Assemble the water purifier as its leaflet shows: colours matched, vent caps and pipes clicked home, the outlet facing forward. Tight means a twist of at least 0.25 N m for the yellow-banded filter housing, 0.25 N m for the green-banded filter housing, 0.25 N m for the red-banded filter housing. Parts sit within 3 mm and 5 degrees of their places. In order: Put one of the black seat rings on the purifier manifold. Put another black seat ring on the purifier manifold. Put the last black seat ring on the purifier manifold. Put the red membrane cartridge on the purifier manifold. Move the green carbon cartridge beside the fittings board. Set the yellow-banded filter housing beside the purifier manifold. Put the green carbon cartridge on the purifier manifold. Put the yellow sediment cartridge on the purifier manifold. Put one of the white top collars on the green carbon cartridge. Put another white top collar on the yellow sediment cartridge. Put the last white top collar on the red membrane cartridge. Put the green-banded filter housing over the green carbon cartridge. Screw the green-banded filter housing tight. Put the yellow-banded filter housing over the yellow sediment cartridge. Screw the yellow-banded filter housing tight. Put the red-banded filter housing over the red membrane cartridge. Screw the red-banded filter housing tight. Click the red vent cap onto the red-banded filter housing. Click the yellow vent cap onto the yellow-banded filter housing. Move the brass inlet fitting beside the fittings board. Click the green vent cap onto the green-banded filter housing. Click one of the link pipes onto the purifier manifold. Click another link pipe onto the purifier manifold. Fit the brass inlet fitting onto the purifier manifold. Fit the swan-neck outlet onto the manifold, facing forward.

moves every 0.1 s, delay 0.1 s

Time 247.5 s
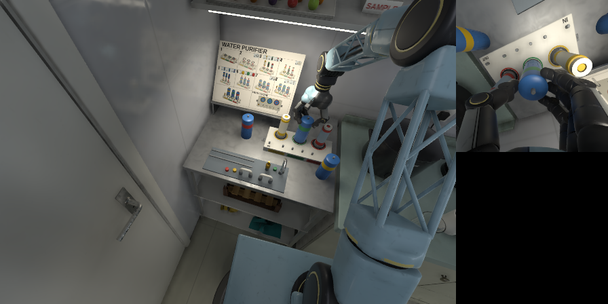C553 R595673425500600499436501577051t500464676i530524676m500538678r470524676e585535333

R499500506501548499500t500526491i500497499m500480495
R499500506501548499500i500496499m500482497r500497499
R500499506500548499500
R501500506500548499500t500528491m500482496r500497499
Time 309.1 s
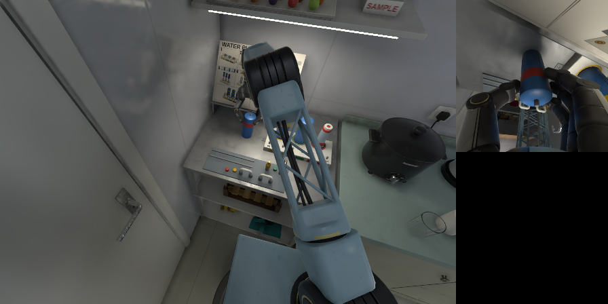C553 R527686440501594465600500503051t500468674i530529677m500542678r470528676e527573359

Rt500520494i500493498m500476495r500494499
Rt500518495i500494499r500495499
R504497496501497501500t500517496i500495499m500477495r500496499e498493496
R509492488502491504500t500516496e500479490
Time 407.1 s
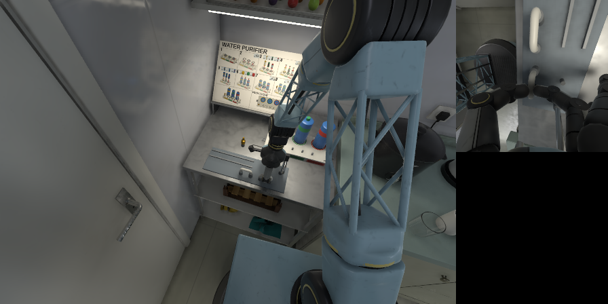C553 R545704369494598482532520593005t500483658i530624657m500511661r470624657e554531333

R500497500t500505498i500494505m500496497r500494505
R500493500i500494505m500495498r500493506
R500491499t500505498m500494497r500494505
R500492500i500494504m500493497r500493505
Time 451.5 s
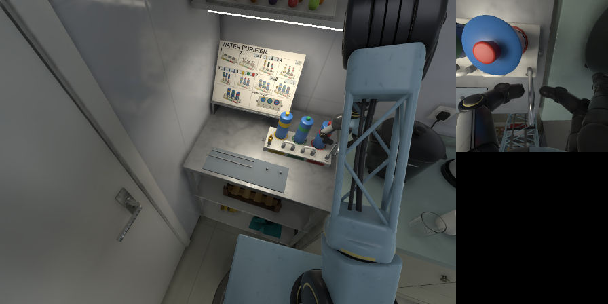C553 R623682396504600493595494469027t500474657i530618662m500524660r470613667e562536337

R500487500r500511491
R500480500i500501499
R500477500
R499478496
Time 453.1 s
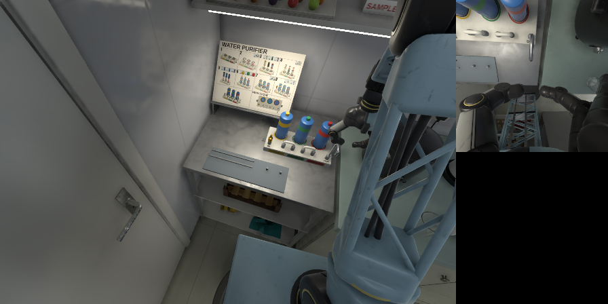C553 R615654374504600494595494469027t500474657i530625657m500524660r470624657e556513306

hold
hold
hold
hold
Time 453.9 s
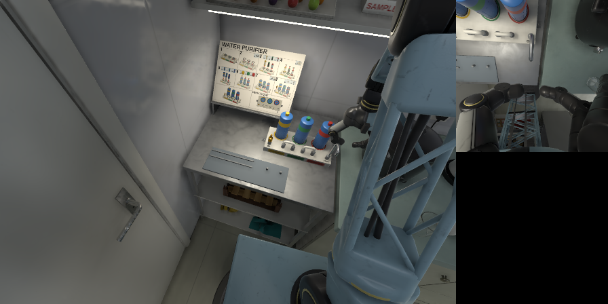C553 R615654374504600493595494469027t500474657i530625657m500524660r470624657e556513306

done
